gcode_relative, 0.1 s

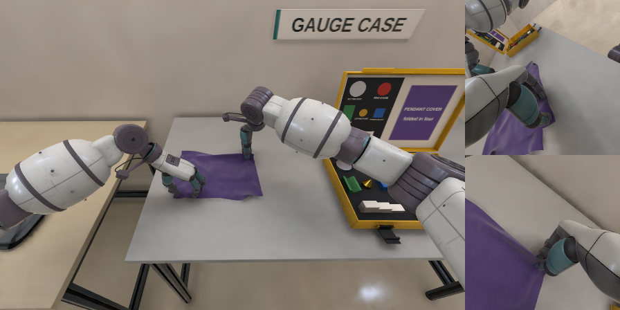R 787 -59 33, -30 -1 -95, 95 0 -30, 0, tips 22 44 154, 30 62 155, 10 59 153. L 610 161 22, 0 -2 -100, 0 100 -2, 41, tips 21 -26 153, 30 -87 155, 5 -87 155. Base. Head 0 45. Camera 210 0 592, 71 0 -70, 0 -100 0

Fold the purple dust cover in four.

T2 G91 G1 X0.0 Y-1.4 Z0.0 A0.0 B0.0 C0.0 S37.8
T2 M100 (thumb) -0.1 0.9 0.0
T2 M100 (index) 0.0 1.7 0.0
T2 M100 (middle) 0.0 1.7 0.0
